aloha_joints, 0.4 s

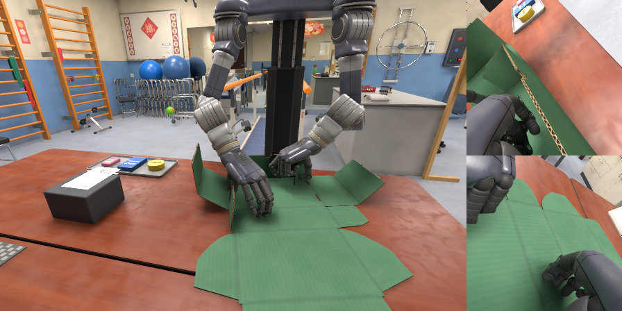R joints 20 32 -44 70 47 -64 -45, 538 -50 729, 3 2 -100, 50 87 3, 89, tips 5 -8 122, 22 97 125, 5 95 124, -12 90 121, -27 92 108. L joints 27 13 -42 91 43 -84 -65, 405 44 732, 2 -2 -100, -14 99 -2, 29, tips 17 -17 107, 16 -78 107, 6 -44 73, -10 -40 66, -22 -39 60. Torso joints 536. Base. Camera 1011 24 1052, -90 -22 -38, -24 97 -2
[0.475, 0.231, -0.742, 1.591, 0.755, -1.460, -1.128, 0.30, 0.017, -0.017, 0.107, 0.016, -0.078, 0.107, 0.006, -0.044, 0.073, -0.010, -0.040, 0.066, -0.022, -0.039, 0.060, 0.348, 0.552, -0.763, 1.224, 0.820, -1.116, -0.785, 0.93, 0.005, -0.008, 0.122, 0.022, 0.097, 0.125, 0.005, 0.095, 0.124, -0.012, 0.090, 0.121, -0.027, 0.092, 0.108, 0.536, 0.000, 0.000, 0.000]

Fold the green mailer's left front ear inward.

[0.483, 0.159, -0.707, 1.635, 0.682, -1.338, -0.963, 0.17, 0.021, -0.019, 0.102, 0.016, -0.078, 0.107, 0.006, -0.040, 0.078, -0.010, -0.040, 0.066, -0.022, -0.039, 0.060, 0.330, 0.556, -0.771, 1.194, 0.800, -1.115, -0.753, 0.77, 0.015, -0.002, 0.125, 0.021, 0.096, 0.125, 0.004, 0.094, 0.126, -0.012, 0.090, 0.121, -0.027, 0.092, 0.108, 0.535, 0.000, 0.000, 0.000]
